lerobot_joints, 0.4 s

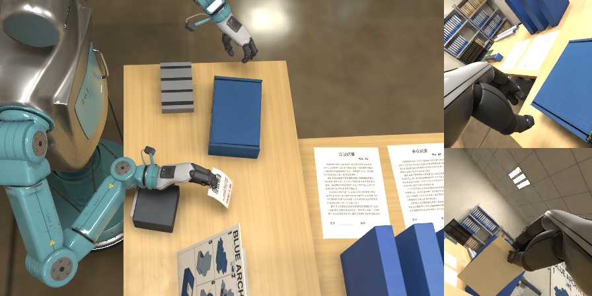R joints 20 47 -59 128 -62 -69 91, 476 -189 192, 87 -4 -50, 50 -2 87, 0, tips 15 44 124, 21 56 125, 5 55 124. L joints 47 55 -44 118 47 -63 29, 511 224 176, 13 -6 -99, -91 38 -14, 30, tips 15 -25 124, 21 -69 125, 4 -70 125. Torso joints 329. Base. Camera 471 -662 1453, 2 41 -91, 99 10 6
{"right_j1.pos": 20.0, "right_j2.pos": 46.6, "right_j3.pos": -59.1, "right_j4.pos": 128.5, "right_j5.pos": -62.3, "right_j6.pos": -68.7, "right_j7.pos": 90.5, "right_grip.pos": 0, "right_thumb_x.pos": 15.3, "right_thumb_y.pos": 43.9, "right_thumb_z.pos": 123.6, "right_index_x.pos": 20.5, "right_index_y.pos": 55.9, "right_index_z.pos": 124.7, "right_middle_x.pos": 4.5, "right_middle_y.pos": 54.9, "right_middle_z.pos": 124.3, "left_j1.pos": 46.8, "left_j2.pos": 55.3, "left_j3.pos": -43.7, "left_j4.pos": 118.0, "left_j5.pos": 47.5, "left_j6.pos": -63.3, "left_j7.pos": 28.9, "left_grip.pos": 31, "left_thumb_x.pos": 15.2, "left_thumb_y.pos": -24.8, "left_thumb_z.pos": 124.5, "left_index_x.pos": 21.2, "left_index_y.pos": -69.0, "left_index_z.pos": 125.4, "left_middle_x.pos": 4.5, "left_middle_y.pos": -70.0, "left_middle_z.pos": 125.1, "t1.pos": 328.5, "forward.pos": 0.0, "left.pos": 0.0, "turn_left.pos": 0.0}

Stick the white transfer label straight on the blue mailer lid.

{"right_j1.pos": 24.8, "right_j2.pos": 32.7, "right_j3.pos": -62.6, "right_j4.pos": 121.8, "right_j5.pos": -62.5, "right_j6.pos": -69.4, "right_j7.pos": 82.9, "right_grip.pos": 0, "right_thumb_x.pos": 15.4, "right_thumb_y.pos": 50.9, "right_thumb_z.pos": 121.2, "right_index_x.pos": 21.1, "right_index_y.pos": 52.0, "right_index_z.pos": 122.8, "right_middle_x.pos": 4.7, "right_middle_y.pos": 52.2, "right_middle_z.pos": 123.2, "left_j1.pos": 46.3, "left_j2.pos": 55.4, "left_j3.pos": -43.8, "left_j4.pos": 118.0, "left_j5.pos": 47.1, "left_j6.pos": -62.7, "left_j7.pos": 28.9, "left_grip.pos": 31, "left_thumb_x.pos": 15.4, "left_thumb_y.pos": -24.4, "left_thumb_z.pos": 124.5, "left_index_x.pos": 21.2, "left_index_y.pos": -69.0, "left_index_z.pos": 125.4, "left_middle_x.pos": 4.4, "left_middle_y.pos": -70.5, "left_middle_z.pos": 125.9, "t1.pos": 328.8, "forward.pos": 0.2, "left.pos": 0.0, "turn_left.pos": 0.0}
